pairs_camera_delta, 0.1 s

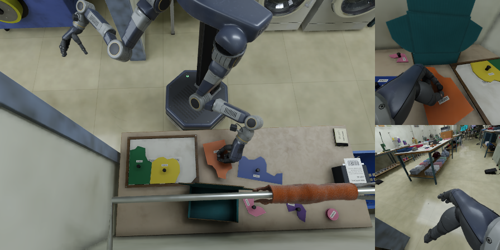R -607 -386 1217, 8 89 45, -99 11 -3, 96, tips 15 -12 123, 21 106 124, 4 106 125, -13 107 122, -28 104 102. L 153 153 1091, -65 28 71, -6 -95 32, 4, tips 15 -31 124, 16 -57 126, 6 -44 69, -10 -40 61, -21 -39 55. Base. Camera 1133, 0 -31 -95

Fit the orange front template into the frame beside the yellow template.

R: position x=+0 y=+0 z=+0 rotation rx=+0.0 ry=+0.1 rz=+0.0 | L: position x=-37 y=-11 z=-16 rotation rx=+0.0 ry=+0.9 rz=+2.4 grip=-4 thumb thumb_x=+1 thumb_y=-7 thumb_z=-1 index index_x=+1 index_y=+7 index_z=-2 middle middle_x=+0 middle_y=+0 middle_z=-3 ring ring_x=+0 ring_y=-1 ring_z=-3 little little_x=+0 little_y=-1 little_z=-2 | base forward=+0 left=+0 turn_left=+0.0
